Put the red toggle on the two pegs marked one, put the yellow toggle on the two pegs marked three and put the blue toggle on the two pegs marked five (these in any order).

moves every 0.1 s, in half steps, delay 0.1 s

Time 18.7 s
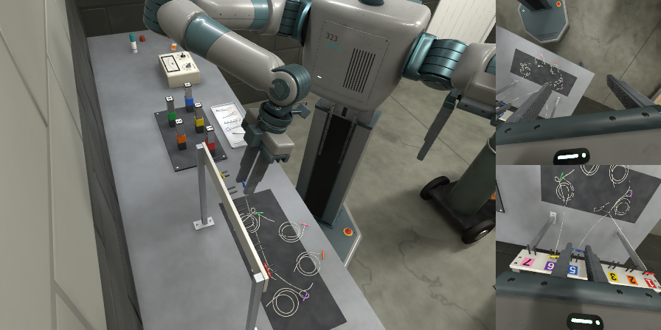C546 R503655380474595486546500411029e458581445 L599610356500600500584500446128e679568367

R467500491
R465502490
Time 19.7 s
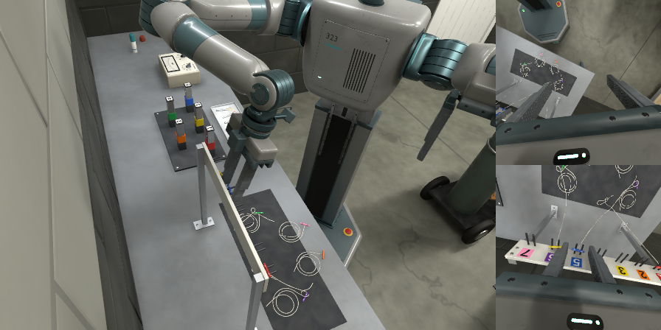C546 R495656377474596486546500411046e455583448 L599610355500600500584500446128e679568367

hold
hold
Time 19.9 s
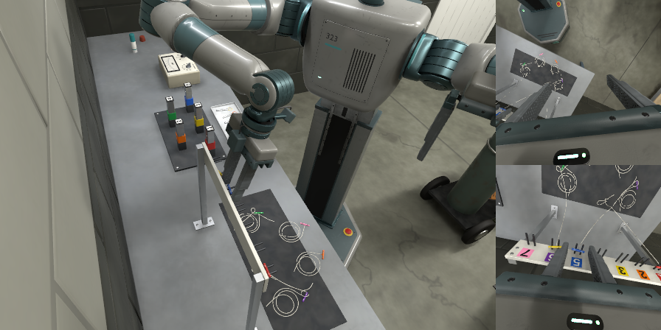C546 R495656377474596486546500411046e454583448 L599610355500600500584500446128e679568367

hold
hold
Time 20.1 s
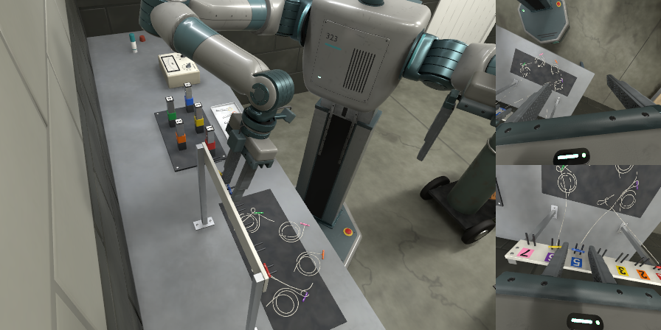C546 R495656377474596486546500411046e454583448 L599610355500600500584500446128e679568367

hold
R504484505
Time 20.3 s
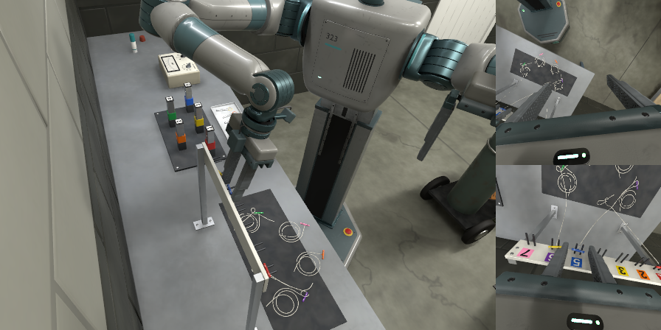C546 R495656377474596486546500411046e454583448 L599610355500600500584500446128e679568367

R506468508
R510456512500502500500
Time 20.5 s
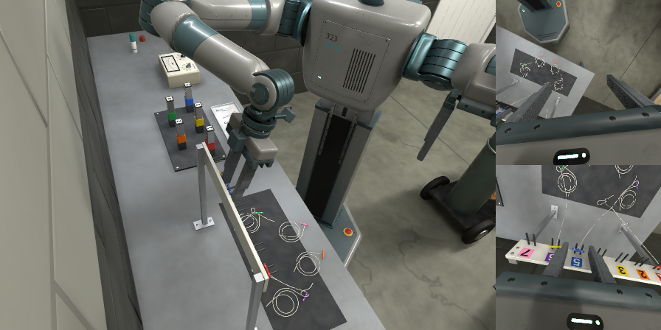C546 R495655377474596486546500411046e455582448 L599610355500600500584500446128e679568367

R510454518500504500500
R500466528500506500500e496474517
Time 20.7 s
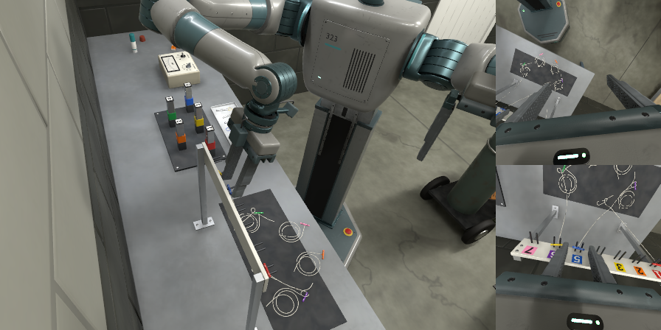C546 R496653378474596487546500411046e455581448 L599610355500600500584500446128e679568367

R489482543500508500500
R475496555500510500500
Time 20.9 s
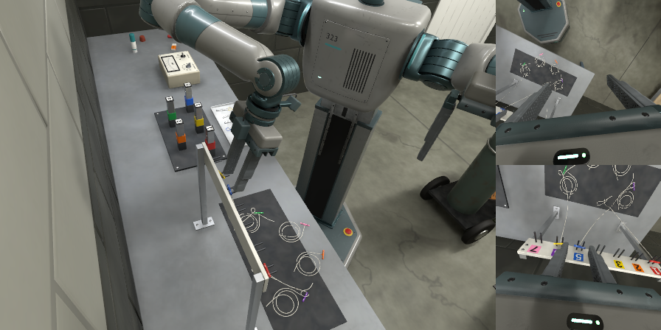C546 R497649380473596487544500410046e455578449 L599610355500600500584500446128e679568367

R471504559500510500500
R472506550500508500500
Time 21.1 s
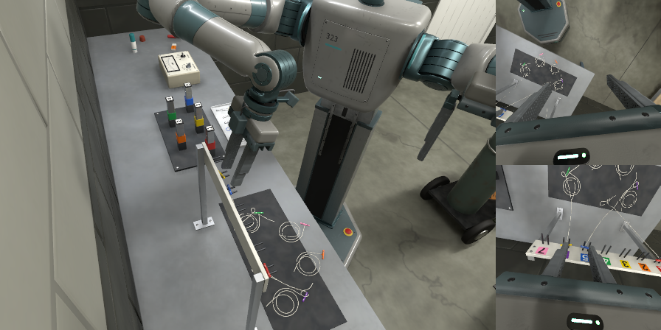C546 R495649384473595487542500409046e453577452 L599610355500600500584500446128e679568367

R477508538500506500500
R485504523
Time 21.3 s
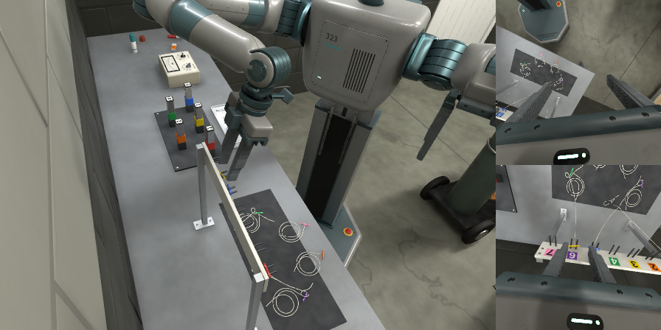C546 R493650387473595488540500408046e451577455 L599610356500600500584500446128e679568367

hold
hold
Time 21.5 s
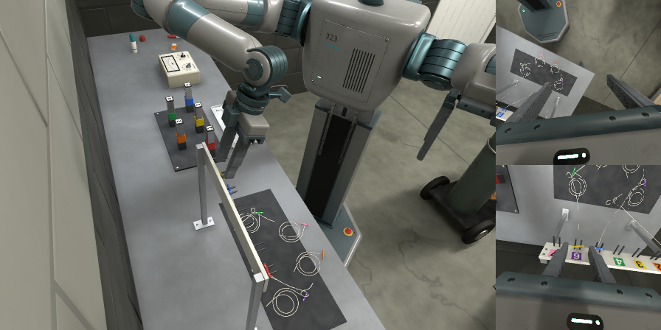C546 R491650389473595488539500408046e449578456 L599609356500600500584500446128e679568367

hold
hold
R496512501
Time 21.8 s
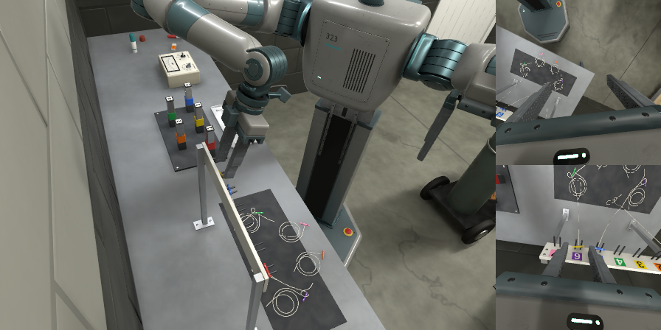C546 R491650389473595488539500408046e449578457 L599610355500600500584500446128e679568367

R493524501
R492532499
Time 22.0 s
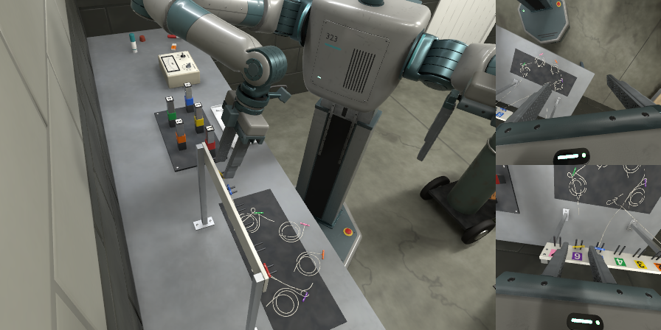C546 R491651389473595488539500408046e449578457 L599610355500600500584500446128e679568367

R492530499
R494522500
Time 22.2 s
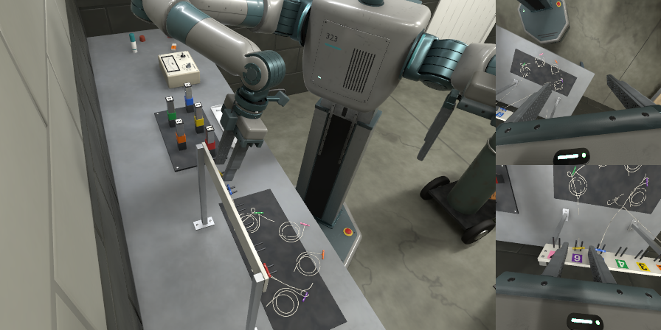C546 R490653389472595488539500408046e449579456 L599610355500600500584500446128e679568367

hold
hold
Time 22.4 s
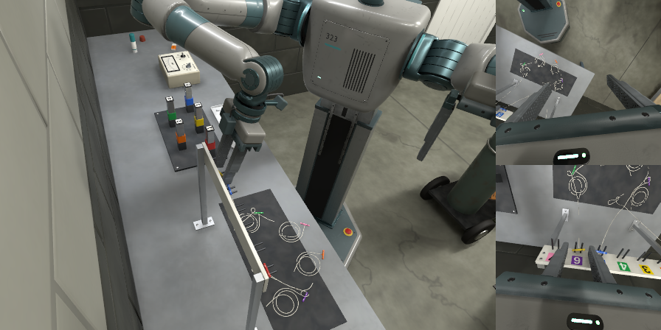C546 R490656389473595489539500408046e448581456 L599610355500600500584500446128e679568367

R500500503500500500492
hold
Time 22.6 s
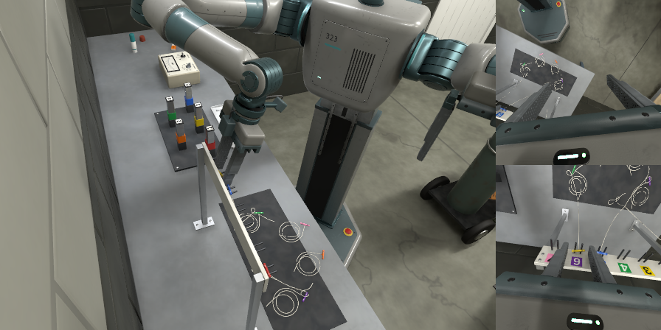C546 R490656389473595489539500408046e448581456 L599610355500600500584500446128e679568367

hold
hold
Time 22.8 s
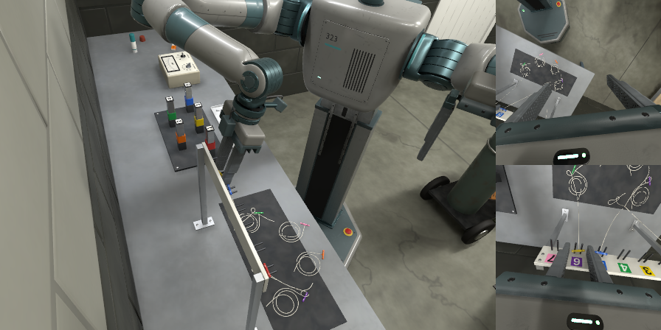C546 R490656389473595489539500408038e448581456 L599610355500600500584500446128e679568367

R498498504499500498486
hold
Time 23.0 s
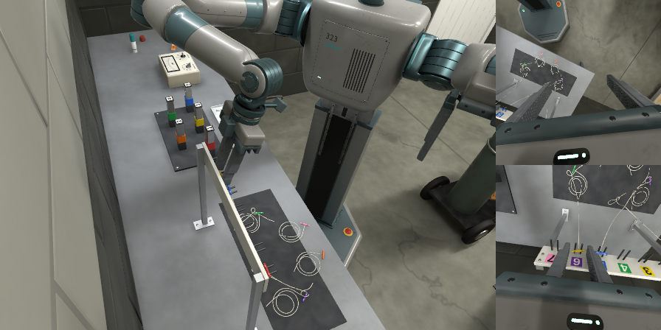C546 R490656389473595489539500408029e448581456 L599610355500600500584500446128e679568367

hold
R500498503
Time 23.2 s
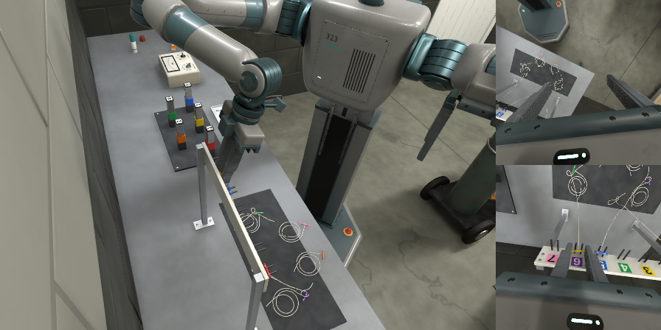C546 R490656389473596488539500408029e448582456 L599610355500600500584500446128e679568367

hold
R504494505
R512490508
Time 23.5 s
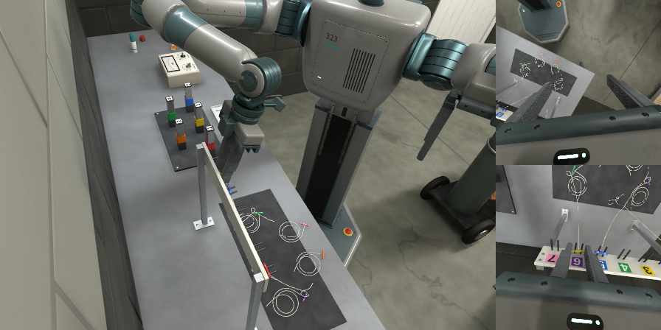C546 R490656389473596488539500408029e448582456 L599610355500600500584500446128e679568367

R526488515
R538490520
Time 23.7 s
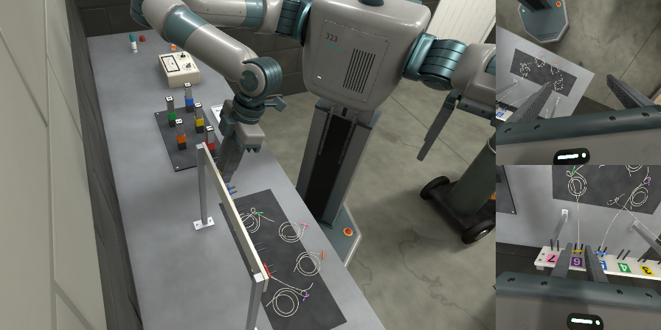C546 R490656389473596488539500408029e448581456 L599610355500600500584500446128e679568367

R541494521
R538496520
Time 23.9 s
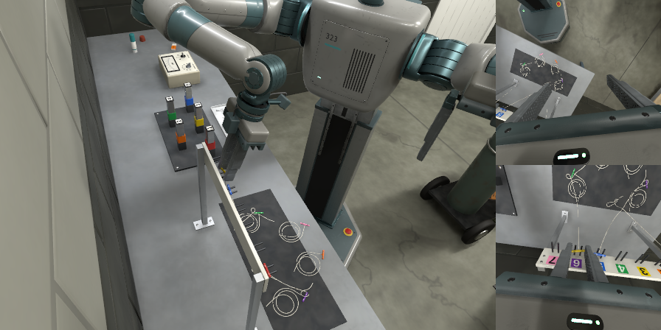C546 R493655390473596488539499408029e449580456 L599610355500600500584500446128e679568367

R526498515
hold
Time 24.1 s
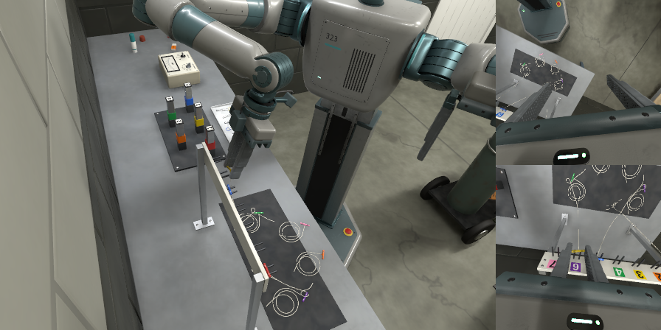C546 R496655391473596488539499408029e450580454 L599610355500600500584500446128e679568367

hold
hold
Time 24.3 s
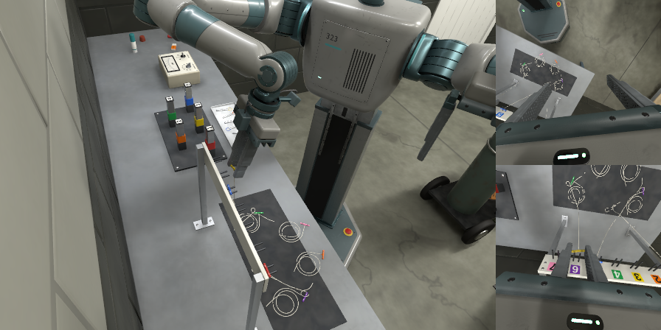C546 R498655392473596488539500408029e451580454 L599610355500600500584500446128e679568367

hold
hold
R508498491500502500500
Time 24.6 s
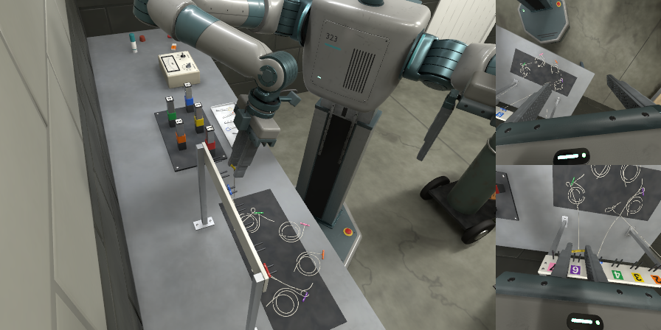C546 R498655392473596488539500408029e451580454 L599610355500600500584500446128e679568367

R518498475500504500500
R533500443500506500500
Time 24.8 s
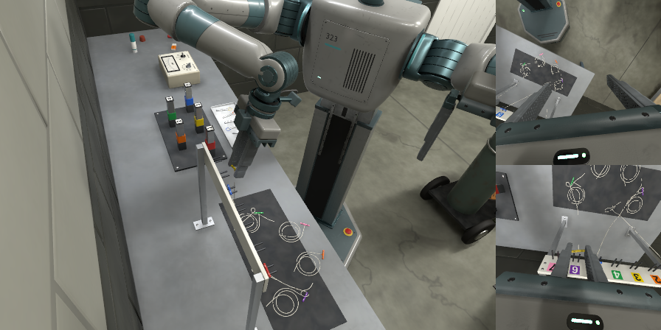C546 R498655392473596489538500408029e451580453 L599610356500600500584500446128e679568367

R546500415500508500500
R554500390498510501500e586506412
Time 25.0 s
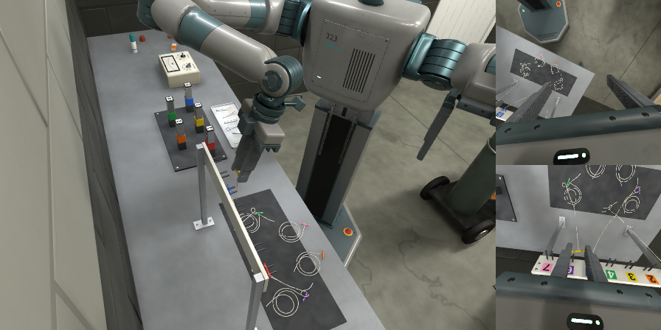C546 R501655387473596490536500407029e453580450 L599609356500600500584500446128e679568367

R556498377498512501500e599506409
R556498374498512501500
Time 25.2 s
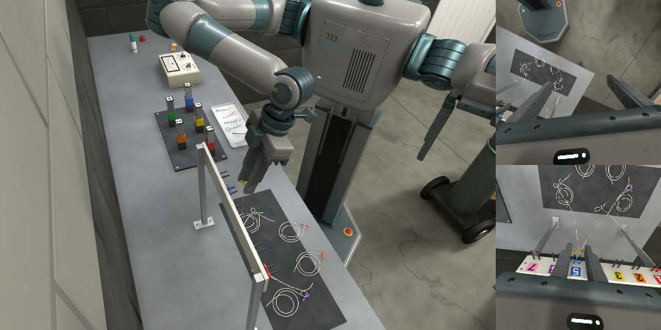C546 R505655378473596491534501406029e460581443 L599610355500600500584500446128e679568367

R552498381497510500500
R540498404497508500500
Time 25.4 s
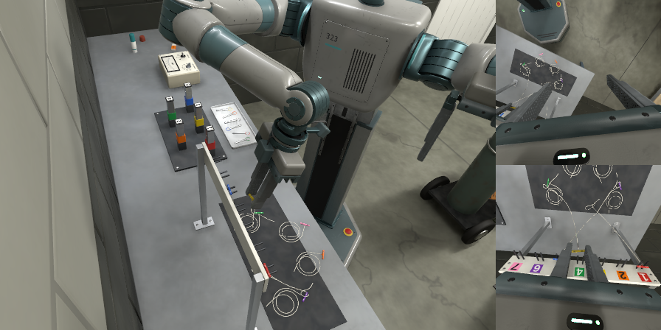C546 R510655368472596493530501405029e468581436 L599610355500600500584500446128e679568367

R523498428496506501500
R502498456
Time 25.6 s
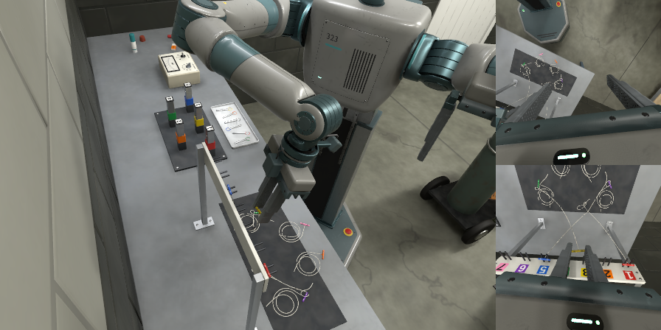C546 R513655359472596493528501404029e476582430 L599610355500600500584500446128e679568367

R487498475
R476498487
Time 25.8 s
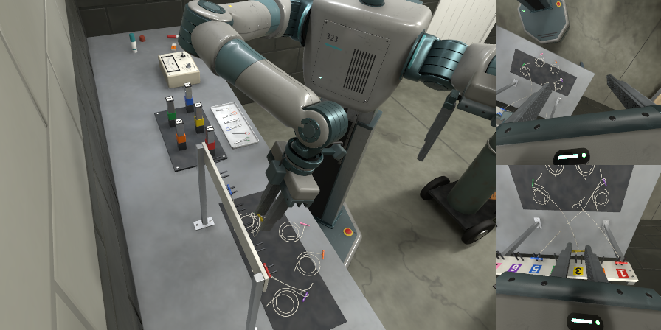C546 R513655356471596493527501404029e479583428 L599610355500600500584500446128e679568367

R470498489
R465500490
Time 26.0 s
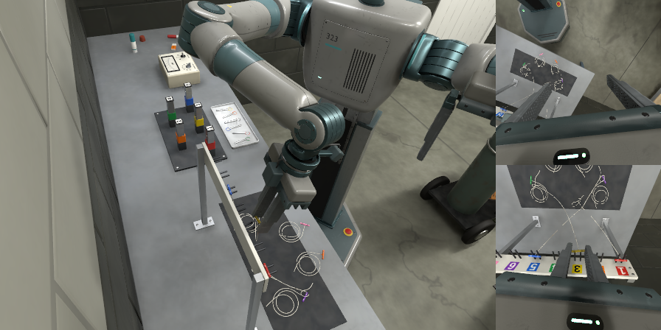C546 R511655355471595492527500404029e479583428 L599610356500600500584500446128e679568367

R467504491
R474506493
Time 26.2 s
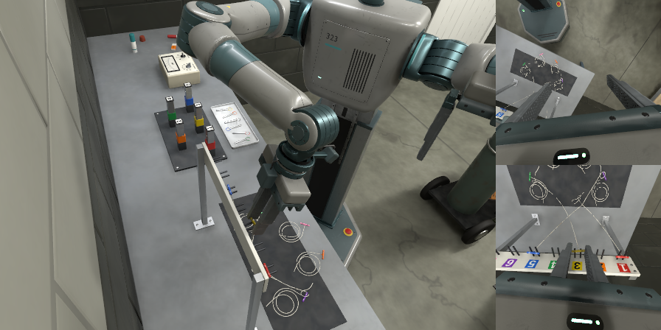C546 R509655354471596492527500404029e479584428 L599610356500600500584500446128e679568367

R482506497
hold
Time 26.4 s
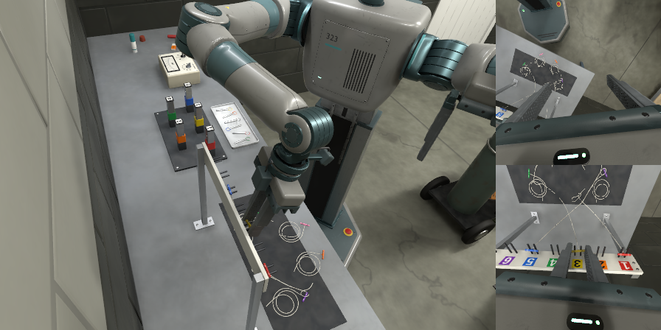C546 R507656353471596492527500404029e478584428 L599610355500600500584500446128e679568367

R494500502500500500517
hold
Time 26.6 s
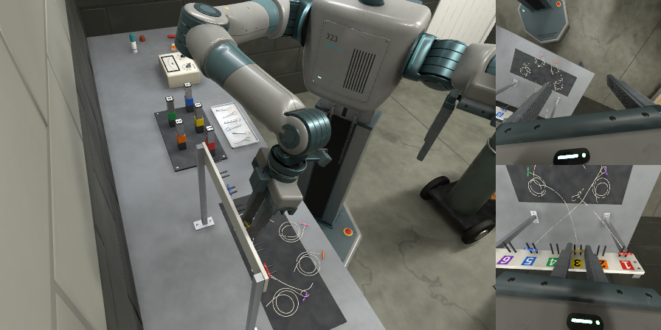C546 R506656352471595492527500404029e477585428 L599610355500600500584500446128e679568367

hold
hold
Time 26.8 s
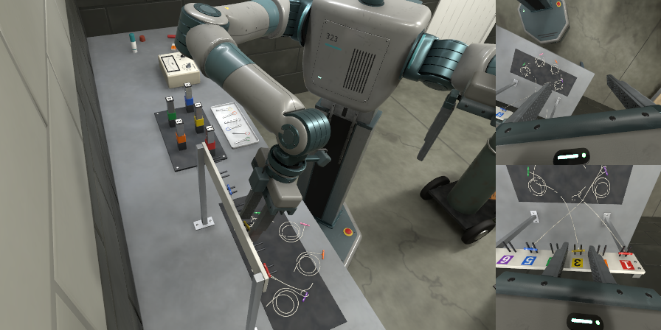C546 R506656352471595492527500404046e477585428 L599610355500600500584500446128e679568367

hold
hold
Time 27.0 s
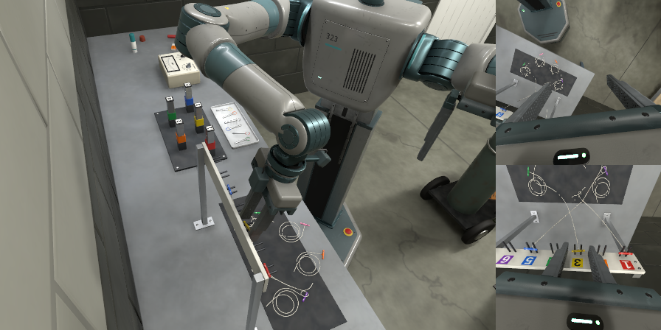C546 R506656352471595492527500404046e477585428 L599610355500600500584500446128e679568367

hold
hold
hold
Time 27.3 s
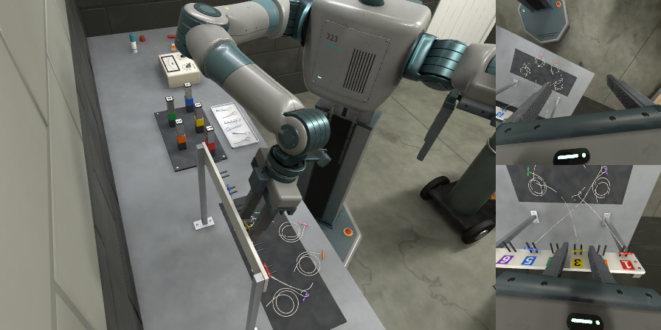C546 R506656352471596492527500404046e477585428 L599610355500600500584500446128e679568367

R501496504
R504484505
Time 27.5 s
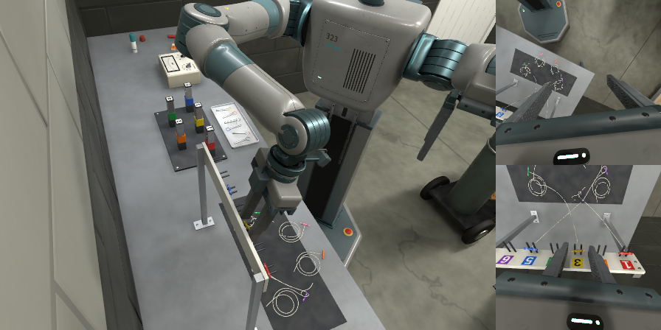C546 R506656352471595492527500404046e477585428 L599610355500600500584500446128e679568367

R508466506500500500504
R520438512
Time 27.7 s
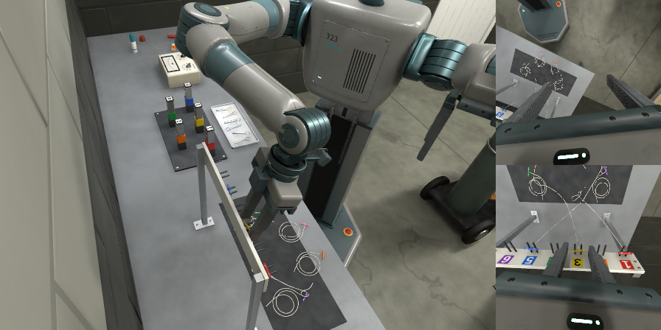C546 R506656352471596492527500404046e477584429 L599610355500600500584500446128e679568367

R533414517500500500525
R545398522
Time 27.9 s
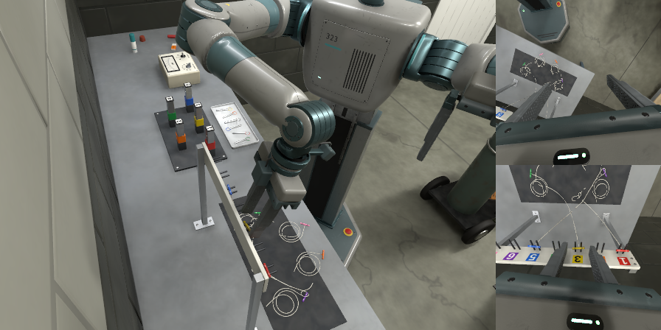C546 R507651353471596492527500404064e478582429 L599610355500600500584500446128e679568367

R552396527500500500513
R547408525
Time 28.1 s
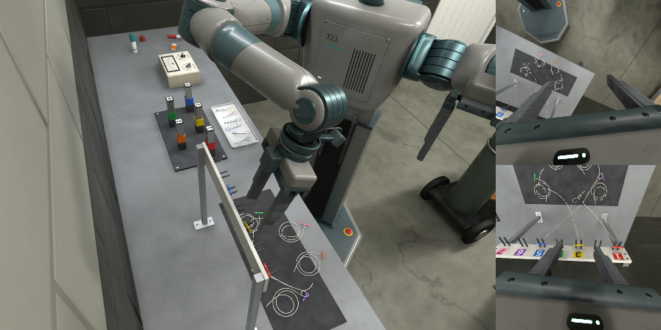C546 R510645354471595492527500404072e480578429 L599610355500600500584500446128e679568367

R538430520
R523456515
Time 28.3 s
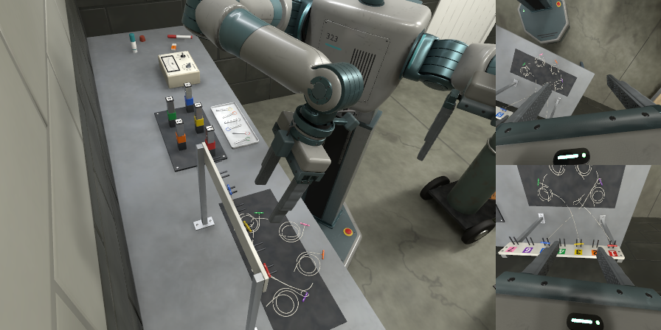C546 R515635356471595492527500404086e482573430 L599610356500600500584500446128e679568367

hold
hold
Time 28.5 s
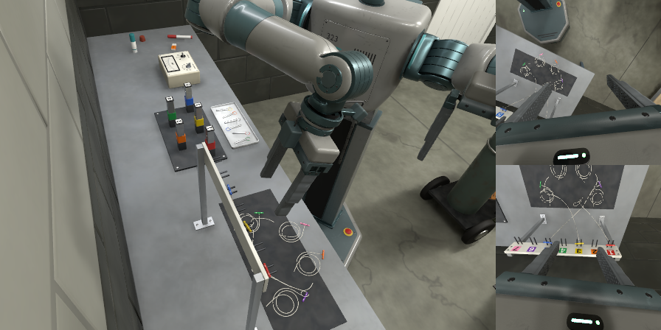C546 R517632357471595492527500404086e484571430 L599610355500600500584500446128e679568367

hold
hold
